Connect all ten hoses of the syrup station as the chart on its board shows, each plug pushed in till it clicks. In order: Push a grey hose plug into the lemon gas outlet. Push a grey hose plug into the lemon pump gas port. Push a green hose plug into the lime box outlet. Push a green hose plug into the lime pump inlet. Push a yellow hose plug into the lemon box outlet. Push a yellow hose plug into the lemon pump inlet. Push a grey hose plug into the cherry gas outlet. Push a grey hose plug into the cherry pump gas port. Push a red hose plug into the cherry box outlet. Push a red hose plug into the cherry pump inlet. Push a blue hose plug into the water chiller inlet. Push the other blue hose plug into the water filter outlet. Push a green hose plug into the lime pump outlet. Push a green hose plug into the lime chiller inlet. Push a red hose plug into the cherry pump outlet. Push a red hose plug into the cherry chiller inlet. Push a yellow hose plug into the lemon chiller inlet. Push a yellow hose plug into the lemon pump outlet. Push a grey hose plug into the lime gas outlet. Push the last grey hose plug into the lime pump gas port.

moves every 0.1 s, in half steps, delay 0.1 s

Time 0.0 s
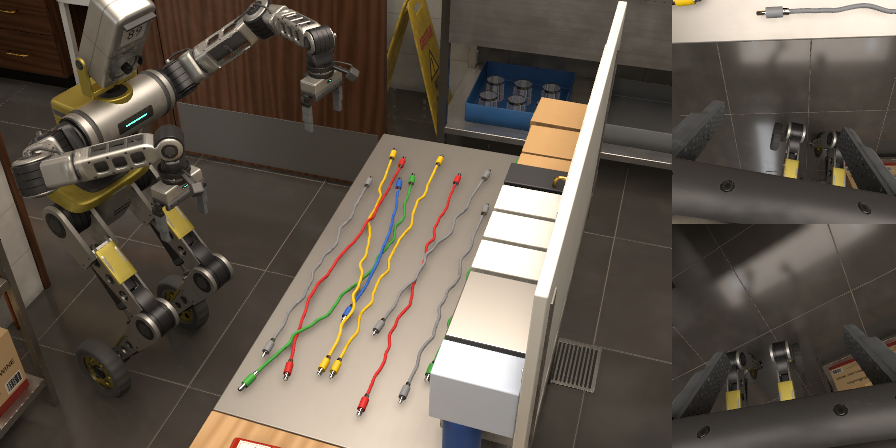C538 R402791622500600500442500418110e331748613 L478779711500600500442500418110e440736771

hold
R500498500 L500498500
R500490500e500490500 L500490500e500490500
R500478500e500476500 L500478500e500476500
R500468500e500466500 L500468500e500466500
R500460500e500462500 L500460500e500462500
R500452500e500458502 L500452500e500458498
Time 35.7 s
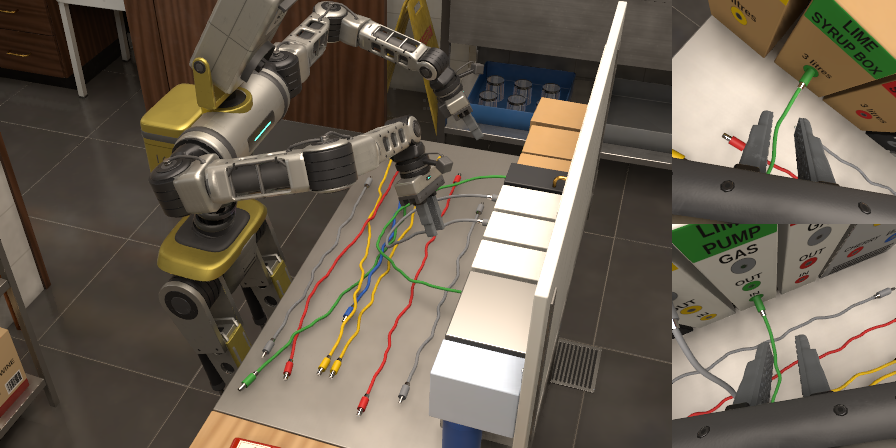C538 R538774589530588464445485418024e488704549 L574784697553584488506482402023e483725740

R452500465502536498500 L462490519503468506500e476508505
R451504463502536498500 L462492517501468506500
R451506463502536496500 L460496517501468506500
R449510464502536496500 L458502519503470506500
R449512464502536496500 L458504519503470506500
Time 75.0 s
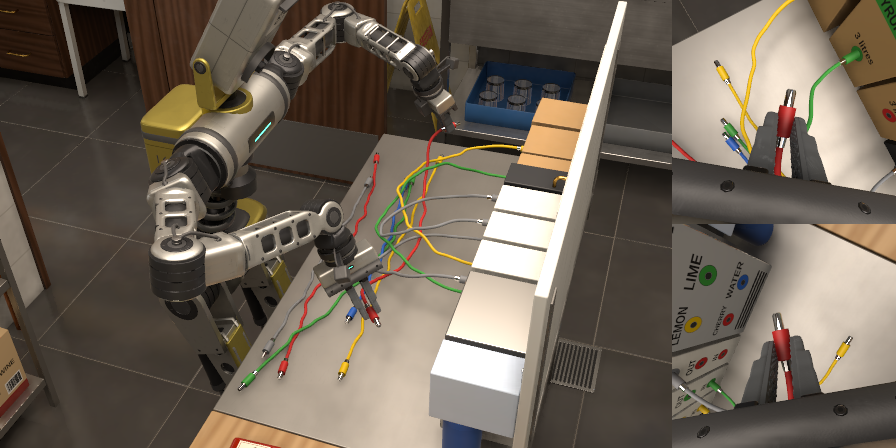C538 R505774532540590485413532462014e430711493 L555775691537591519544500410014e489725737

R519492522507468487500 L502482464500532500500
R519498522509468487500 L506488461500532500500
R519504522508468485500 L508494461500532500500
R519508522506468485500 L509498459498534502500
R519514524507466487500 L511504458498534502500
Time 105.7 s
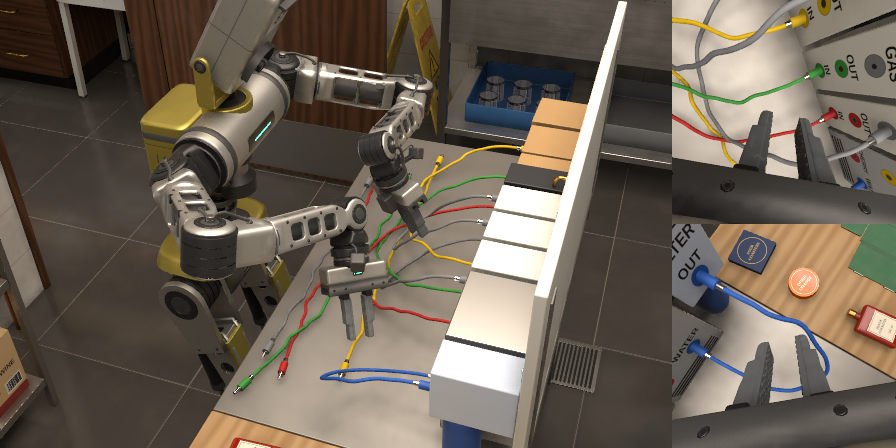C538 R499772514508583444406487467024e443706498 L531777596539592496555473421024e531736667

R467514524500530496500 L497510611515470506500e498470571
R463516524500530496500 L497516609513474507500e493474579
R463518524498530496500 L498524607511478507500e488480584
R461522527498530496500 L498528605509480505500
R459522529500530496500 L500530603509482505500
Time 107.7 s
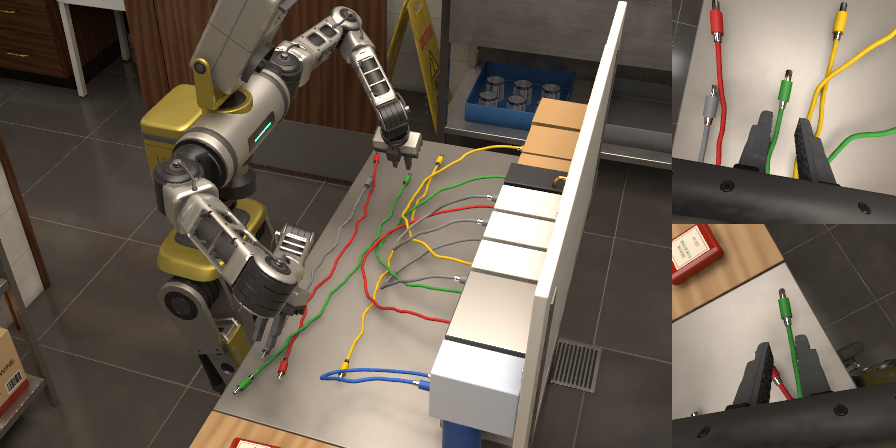C538 R450807545466582454420501560024e461732505 L528805697514591539594500465024e491728736

L500500500
hold
R500502496 L500502500
R496514480500500502500 L505518507
R488528463 L508536513
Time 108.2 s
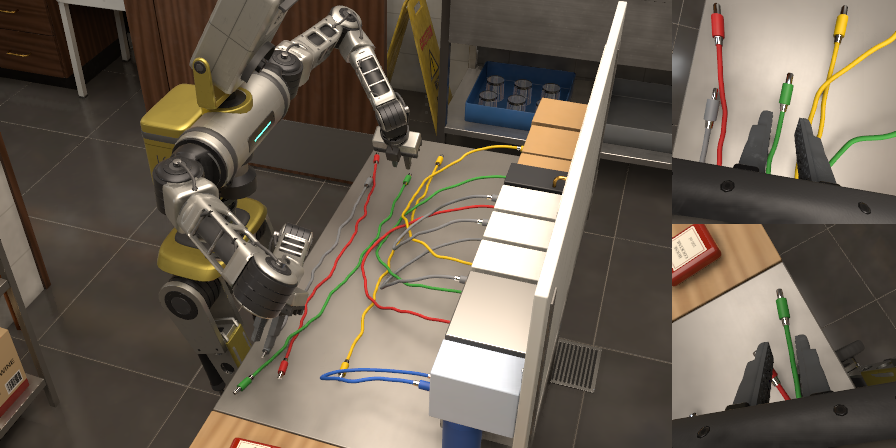C538 R450808545466582454420501560024e461732505 L528806698515591540594500465024e491728736

R477546458 L508548519
R472556463e456532481 L511554523
R473550473e456536483 L511554523
R476538481e458532487 L508546519
R479526490e467528492 L506532513
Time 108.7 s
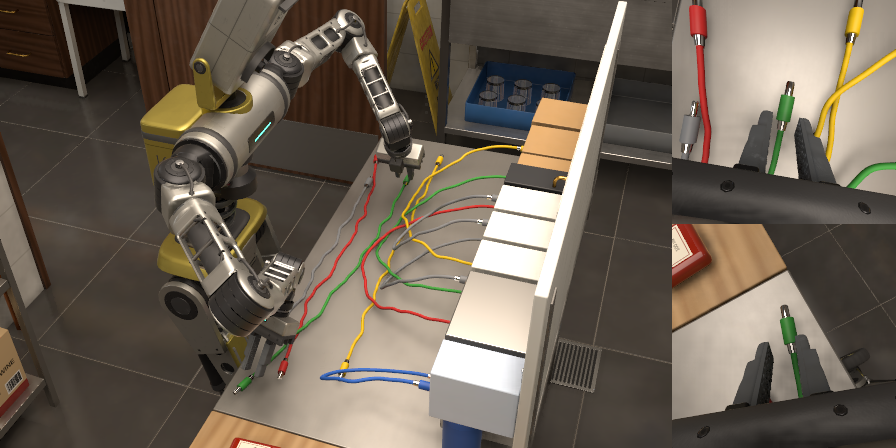C538 R444819536465582454420500560024e451738500 L530818703514590540594501465024e493730735

R481516496e477518495 L503522510
R490508499e488510497 L503512506
R496502500
hold
hold
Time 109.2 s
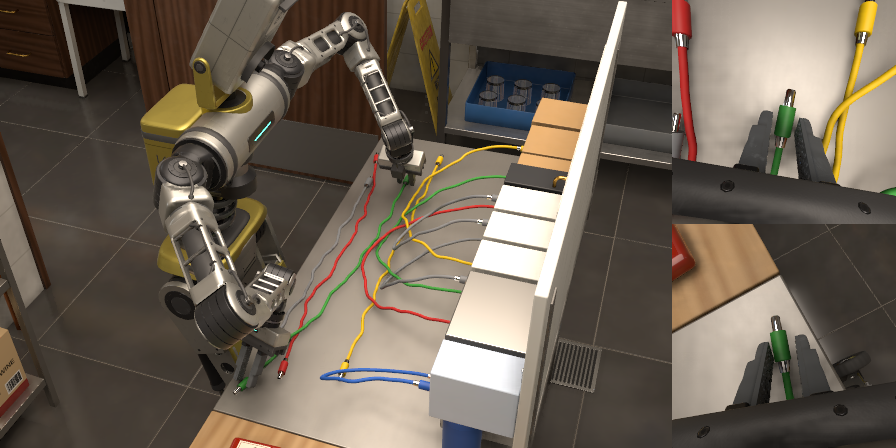C538 R440823534466582454420500560024e445742498 L531824706515591540594500465024e494731734

R500500500500500500477 L500498500498500500477
hold
hold
hold
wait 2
R517490494500496500500 L502478496500506500500
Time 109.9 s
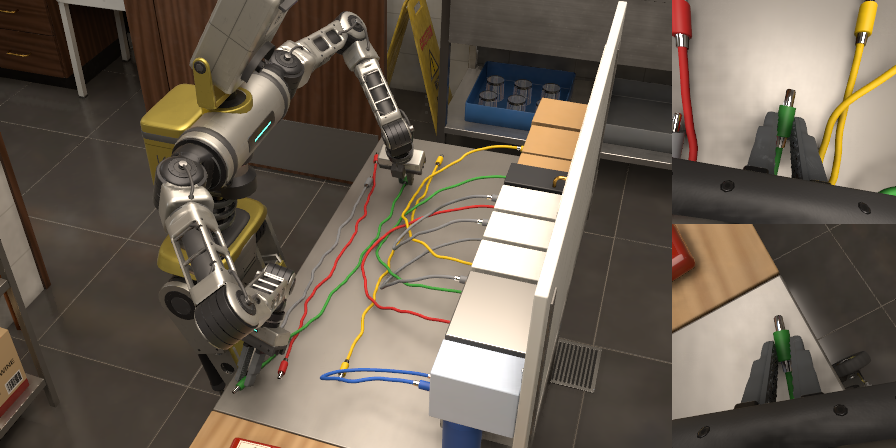C538 R440823534466582454420500560014e445742498 L531824705514591539594500465014e494731734

R539478485500492500500 L505454493500514500500
R560466479500488500500 L513430488500520500500
R576456475500484500500 L520416482500526500500
R582444474500480500500 L527412473500530500500
R578432475500476500500 L532414462502530500500
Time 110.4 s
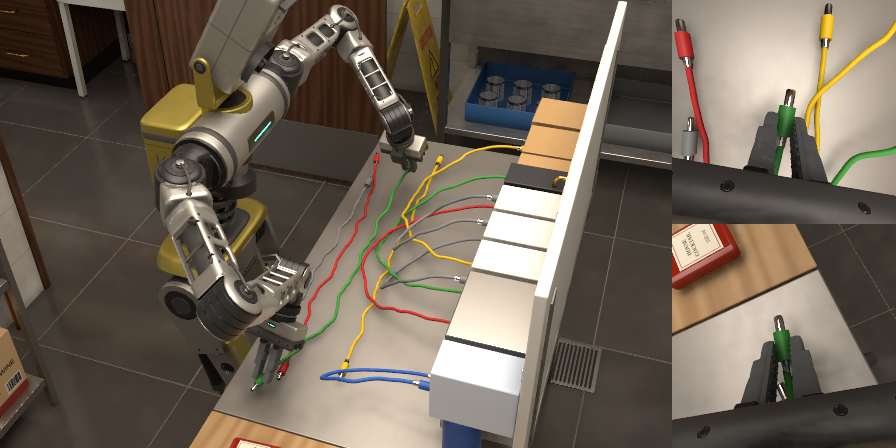C538 R452816530470582451415500552014e447736498 L534810703520591536588500452014e488727737

R576426477500472500500 L532420448502528500500
R574424479498470500500 L531426438500528500500
R572424482498468500500 L530436426500528500500
R568426482500464500500e503446506 L527444418500528500500
R563432485500464500500 L520448413500528500500
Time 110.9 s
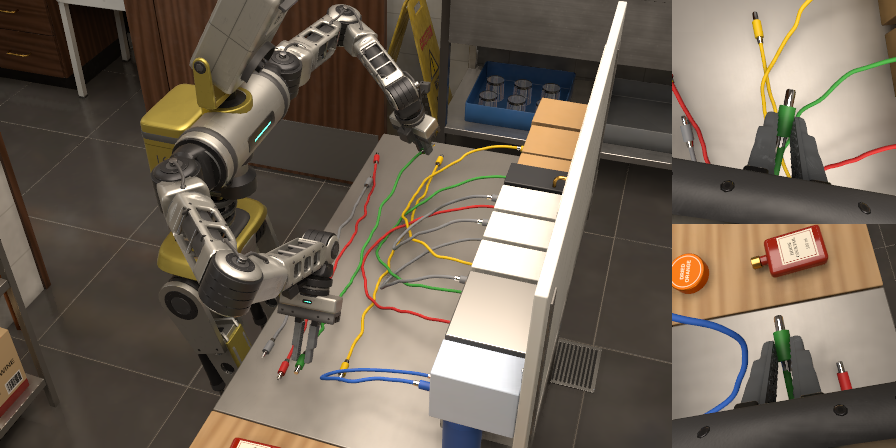C538 R473796525484582445404500528014e449722498 L542788688530591530571500430014e493727735

R557438489500464500500 L514450412500528500500
R551446492500464500500e492482501 L505454409500530500500e559486453
R547452492500464500500e486472498 L499458407500532500500e558482449
R543458493500464500500 L493464404500532500500e556486445
R542462497500464500500 L487470403498532500500e553492439
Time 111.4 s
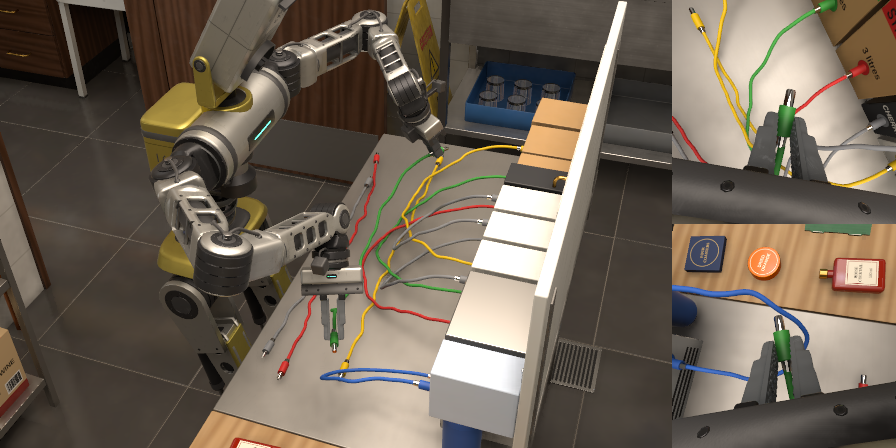C538 R489780522503582443400500494014e447712498 L546775663537590521548500413014e510725722

R542468499500464498500 L485476403498534500500
R540474497500464498500 L483484403500534500500
R540478497500462500500 L484492401500534500500
R542482499500462500500 L484498401498536500500
R540490501500464500500 L486506401498536500500
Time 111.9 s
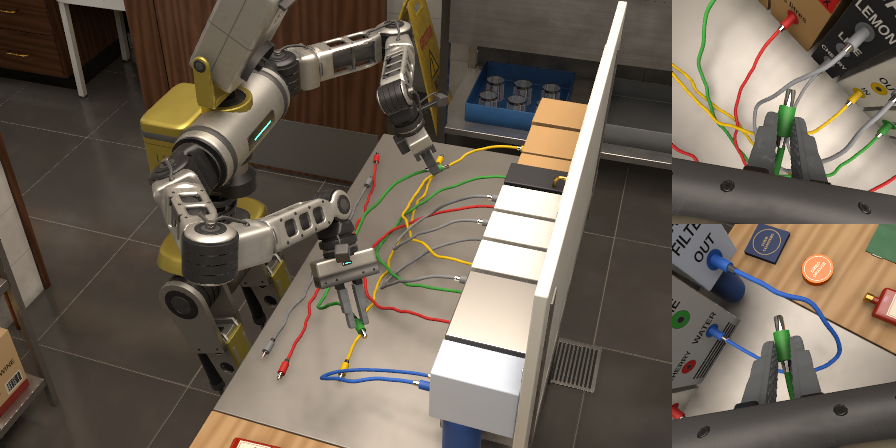C538 R500772521523582447408500460014e443707497 L542769637542590508519500402014e524724704

R538492502500464500500 L490510400500534500500
R538496500500464500500e488502497 L498514398500534500500e521494423
R538500500500464498500 L506518399498532500500e516494426
R536506502500464500500 L513524402498530500500e512504430
R537510504500464500500 L517532405500530500500
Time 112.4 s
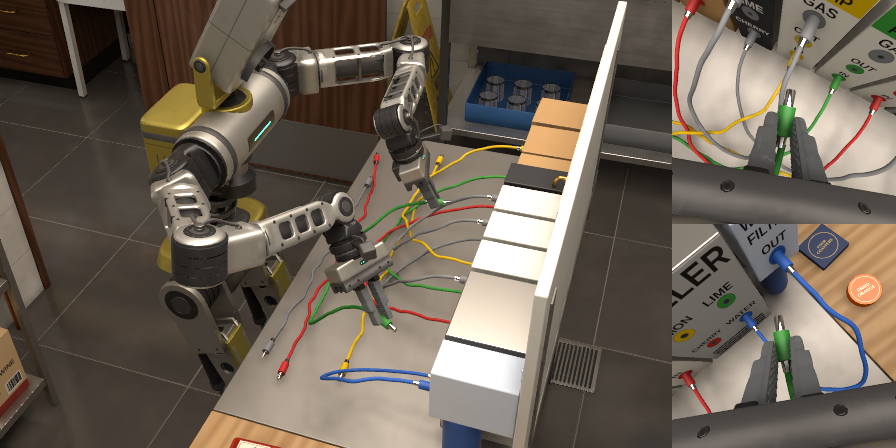C538 R511770522540581458427500431014e439708496 L541772609542591494486500401014e531724683

R537514504500464500500 L525548419500526500500
R537522504500464500500 L531566434498518500500
R540536501500464500500 L535578454498512500500
R544550499500466500500 L535580472
R544556495500476500500 L528566485
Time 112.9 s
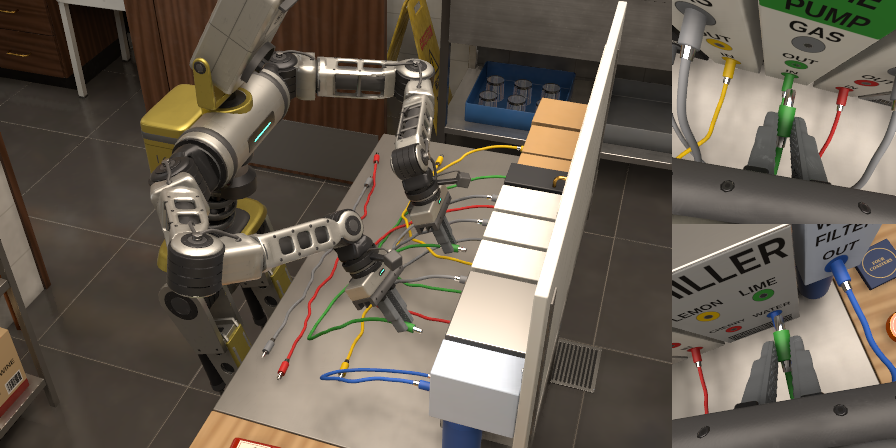C538 R521775522552581473455500411014e438711495 L548787588540591486466500406014e532731668

R537552492502488500500e529514507 L521546493
R521530493 L512524499
R506508497
hold
hold
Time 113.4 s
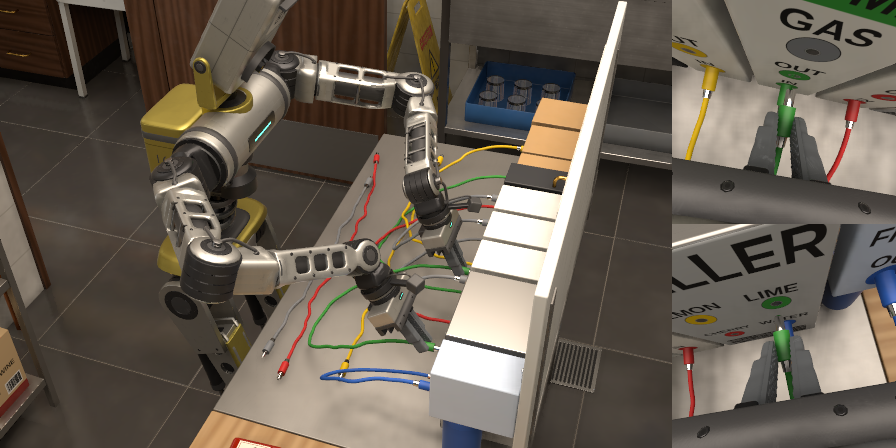C538 R529786521555581480466500406014e442715496 L553798586540591485466500406014e531737665

R511498495 L512500497
R523498491 L523500491500502500500
R525500491 L525500489
R523498491498500500500 L523500491
R525496489498502498500 L525498493500498496500e501490490
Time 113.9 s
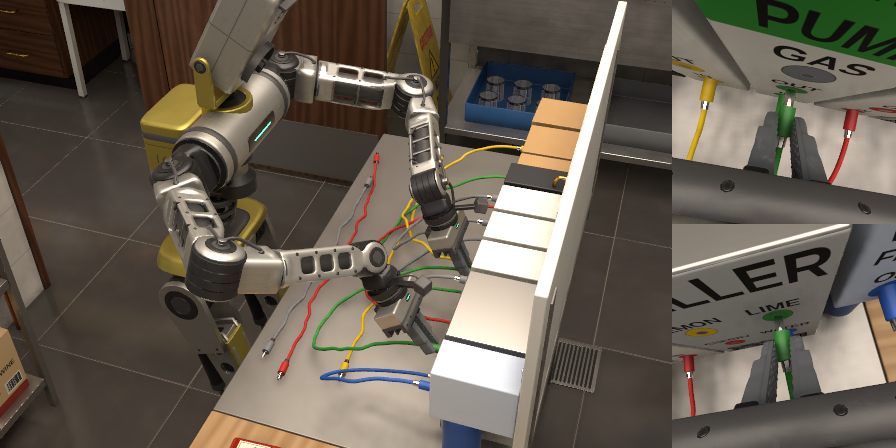C538 R533786520554582480465500406014e445715497 L557798585540591485465500406014e531737664

R530492484497502492500 L533494492497498492500e501492492
R536490480497502490500 L541492491497498490500e500498498
R538486477495502489500 L543490493495496491500e500498498
R537488476489502489500 L545492493489496491500
R535490476483502492500 L541494493483496494500
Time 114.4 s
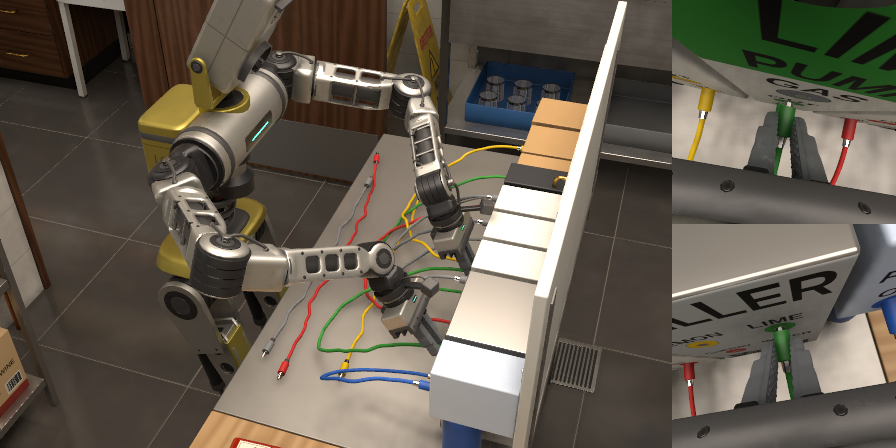C538 R535785519554581479465500406014e447715498 L559798584540590485465500406014e531737662

R530492478478502499500 L536496494479496496500
R528494479474502501500 L536496494478496499500
R528494479476502499500 L536496494478496499500
R530494478482502498500 L536498494483496496500
L536498494489496495500
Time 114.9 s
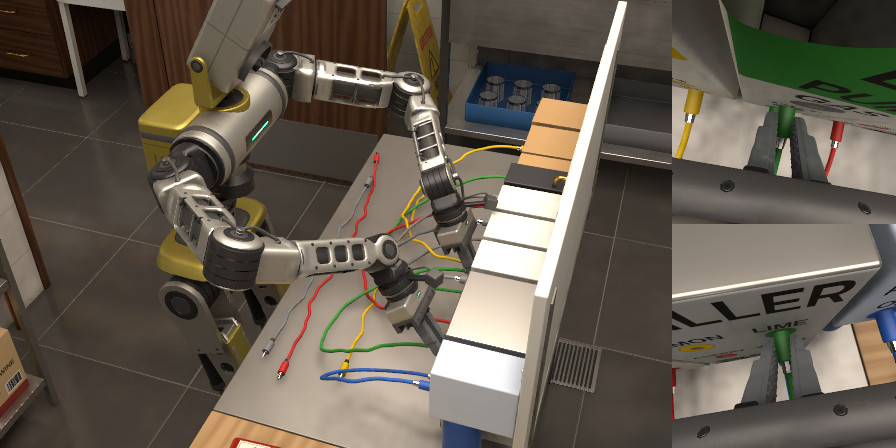C538 R536785518552579467465485407014e453714500 L560798583536589472466484407014e531739669

hold
R530494478
hold
R528494481 L534498494
R517498488496500496500 L520498498498498496500
R506500497498500500500 L506500499500500498500
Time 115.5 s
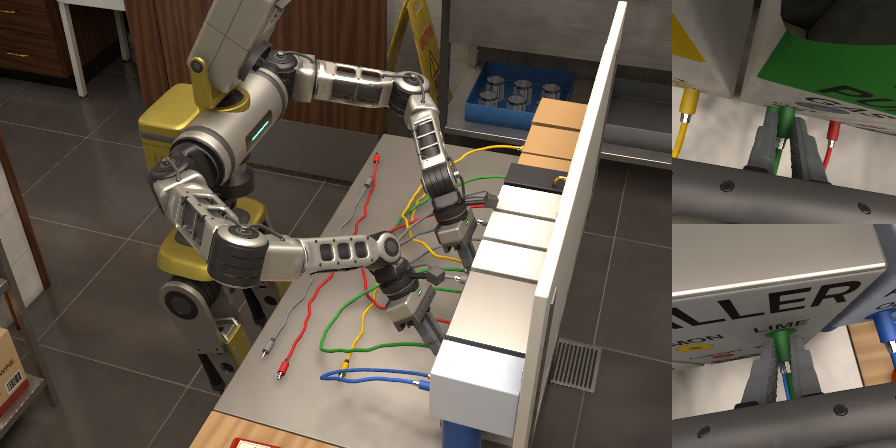C538 R536785518550579465465482408014e454713501 L560798583535588469466481408014e530740671

R504500498500500500500 L504500500500500500500
R504500498500500500510 L504500500500500500510
R504500498500500500509 L504500500500500500509
R500498502 L500496500
R491486507 L491476507
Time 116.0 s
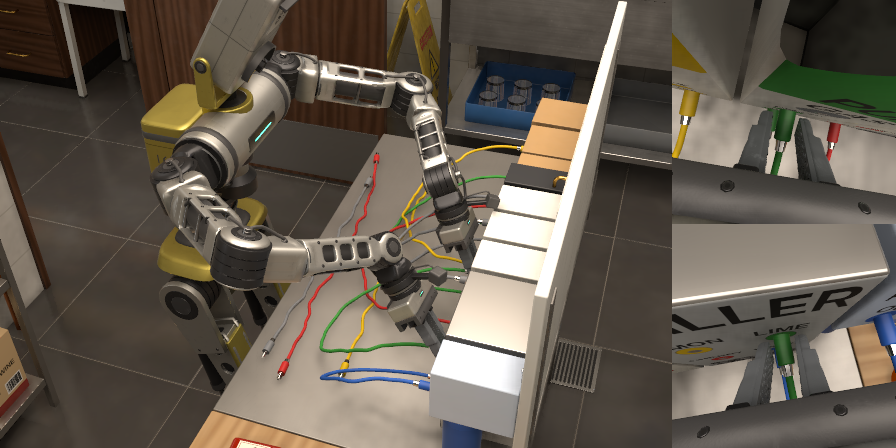C538 R537785518550579465465481408023e454713501 L561798583535588469466481408024e531740671

R481472512 L482454516e505474522
R468458522500502500500 L473434527e505460530
R457450527500506500500 L466420538502498500500
R447454532502512500500 L465422558502490500500
R439464533504520500500e484476498 L467438576502484502500
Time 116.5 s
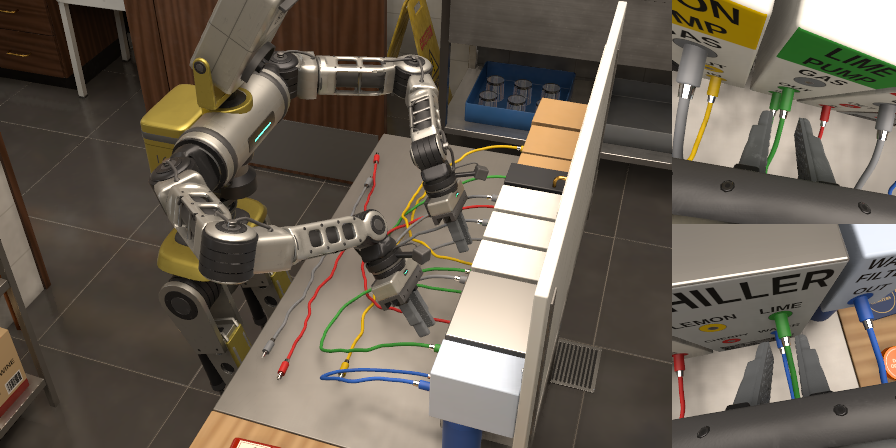C538 R529776523549579464463482409023e450709500 L554782590536588470467481407023e531732678

R439478531506524499500e492484501 L475462594502476504500
R443492527506526497500e500490504 L480482607502470504500
R446500524504528498500 L485492611502468504500
R452502522504528500500 L489494612504468504500
R458504521506528499500 L495496613504466504500
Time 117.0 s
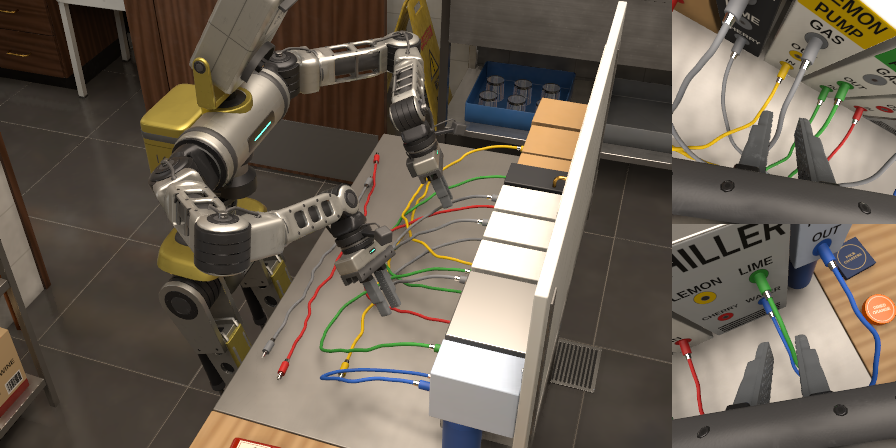C538 R513772531541580457442487420023e448705500 L547774617540589481492482402023e526727698

R460506519506528499500 L503496614504464504500
R462510517506528499500 L507498614504462504500
R466512516506528499500 L507500610504462504500e451490566
R466512516506528499500 L504504604504462504500e450490558
R466512516506528499500 L501508598504464502500
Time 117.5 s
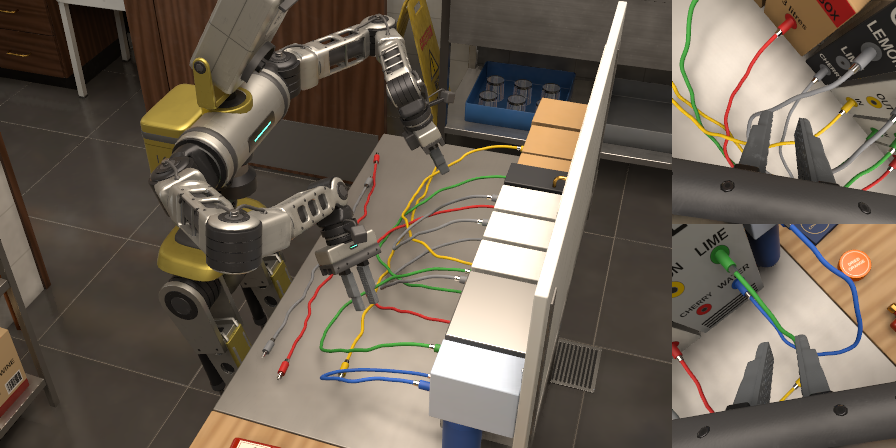C538 R502774536530582452423491437023e452706502 L548773648541591498526486404023e514726718

R468516516506528497500 L497516593504464504500
R467518514504528498500 L494520587504462504500
R467518514504528500500 L492526584504462504500
R468520516506526499500 L489528580504464504500
R468520516506526499500 L485532576504464504500
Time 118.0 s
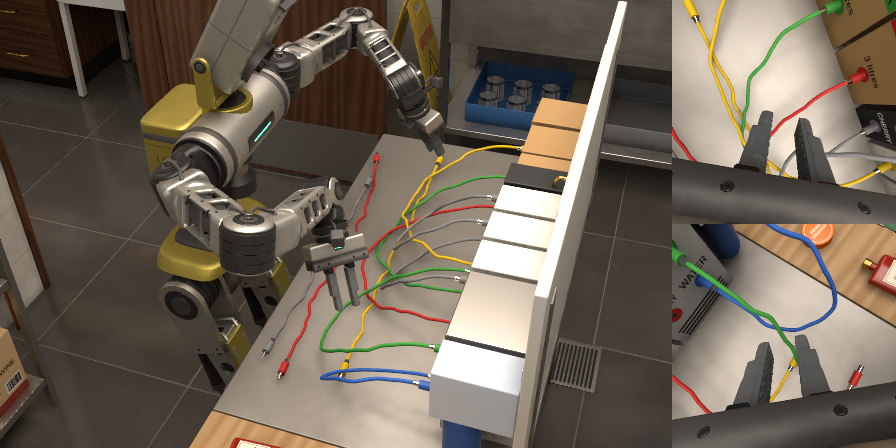C538 R493778540518584449409495460023e457709504 L546778672536592515558490419023e500726730

R465522514506528499500 L480534573504462502500
R465524514506528497500 L474538571504462502500
R466526516506528497500e513514507 L470540570504464504500
R466526516506528499500 L466542568504464504500
R466526516506528499500 L460542569504464502500
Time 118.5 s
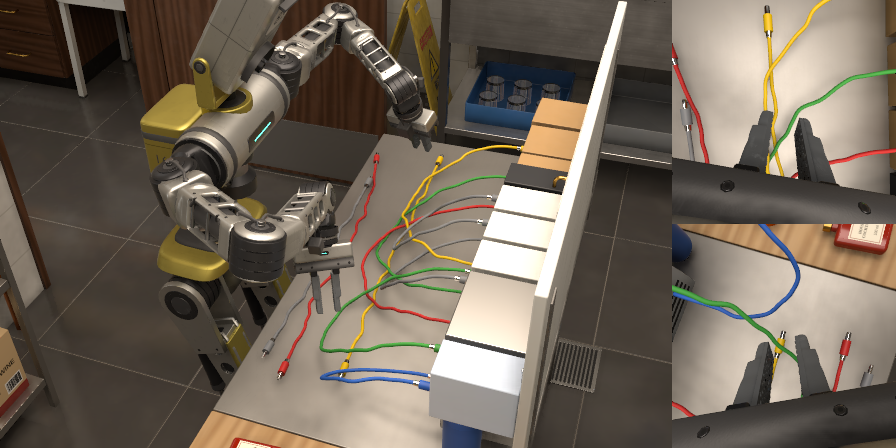C538 R483785544506587451401498485023e460713505 L539789692526592529582495444023e490726737

R466528516506526499500 L454542570504464502500
R464532516506526499500 L448542571504464504500
R460538519506528497500 L438540572504466504500e448490518
R456544519506528497500 L428538571502468502500e439486515
R454550519504522500500 L429532563502474502500e441482513
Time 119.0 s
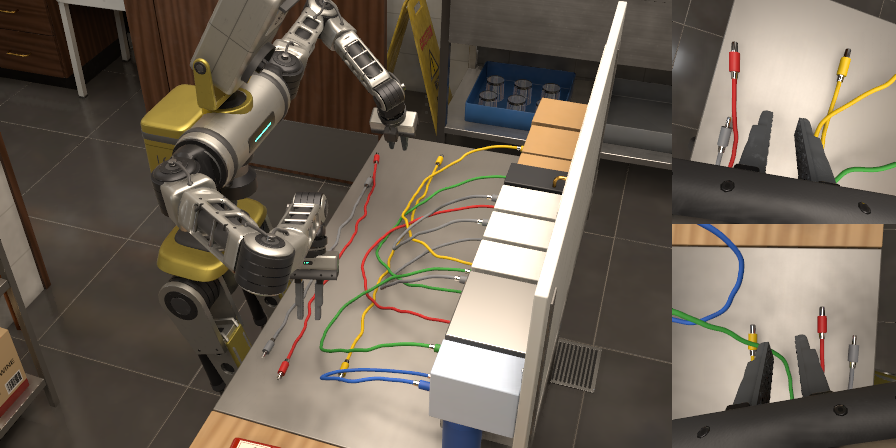C538 R473794548495589456401500511023e462721506 L524800711512591539596499474023e477723741

R454554519504516500500 L440526553502478502500e453484508
R458548519502510500500 L460518539502484502500
R464534516502504500500 L475510523500490502500
R479518509 L487504512
L496502502
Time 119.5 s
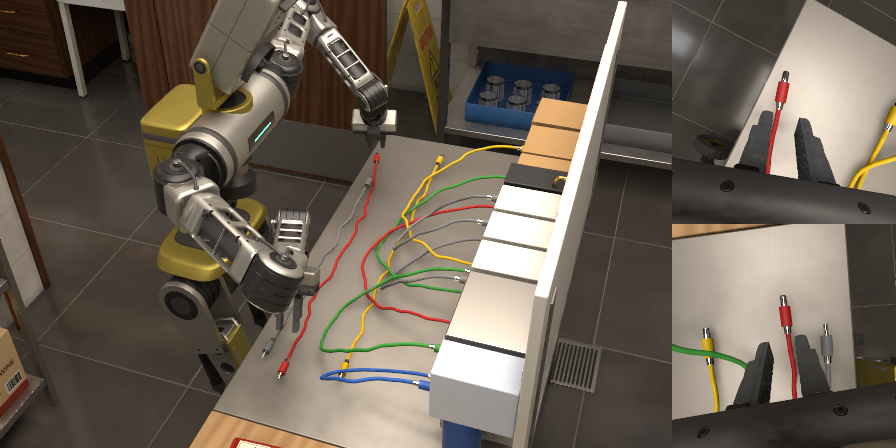C538 R462806553490590458402500522023e464732507 L511806722504591542599500490023e465719743

R500500500500500500500
hold
R500502498500502500500 L500502502
R499518490500506500500 L501518508
R498536480500510500500 L502534516
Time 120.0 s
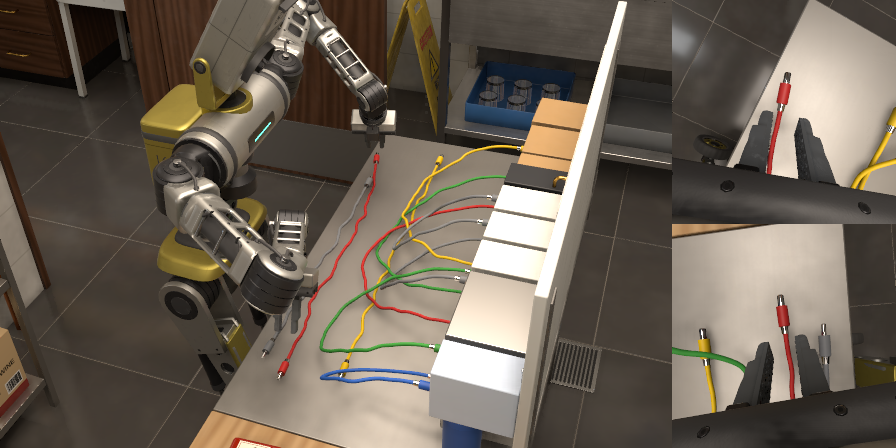C538 R461806552490591459403500523023e464732507 L511806723504591542599500489023e465719743

R495550474500510500500 L503548522
R493558473500506500500 L503556526
R493552475 L503554526
R496540480 L503544522
R496530486 L502532514502500500500
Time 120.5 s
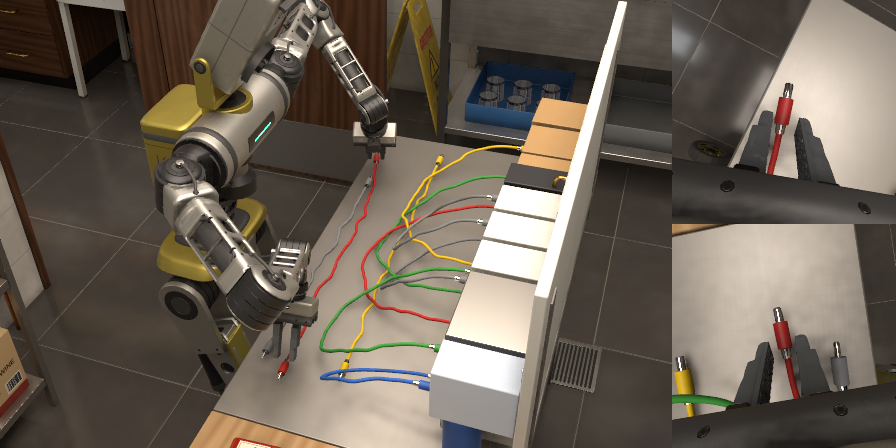C538 R460820546488590459404500529023e458738504 L512820729504591542599500490023e471721743

R497522490 L501522510
L501512506
R500502500
hold
R500500500500500500477 L500498500500500500477
